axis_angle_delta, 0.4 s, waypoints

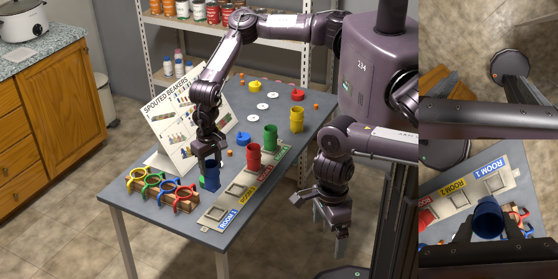R 518 -184 170, 0 -1 -100, 91 41 0, 51. L 341 314 298, 0 0 -100, 0 -100 0, 110. Base. Camera 739 1068 1183, -14 -80 -58, -97 23 -8

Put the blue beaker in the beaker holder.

right position: 0.1 -0.2 -0.1; rotation: 0.95 0.10 -0.30 0.2; gripper: 4.5
left position: 0.1 -0.2 0.0; rotation: 1.00 0.03 -0.07 0.2
base: -0.9 1.3 4.3
